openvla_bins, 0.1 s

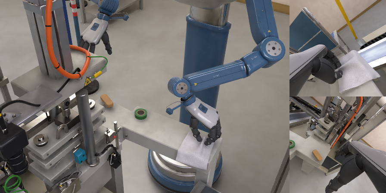R -232 -193 1659, 1 78 63, -60 51 -62, 136, tips 21 -15 175, 30 148 177, 6 149 178, -18 150 173, -40 147 146. L 259 191 1454, 7 77 63, -89 -24 39, 15, tips 22 -52 174, 30 -86 177, 6 -89 177, -18 -86 173, -39 -89 155. Camera 1087, -1 -78 -63

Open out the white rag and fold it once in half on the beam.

128 128 128 128 128 128 255 128 128 128 128 128 128 128 128 128 128 128 128 128 128 128 128 128 128 128 128 128 19 128 128 128 128 128 128 128 128 128 128 128 128 128 128 128
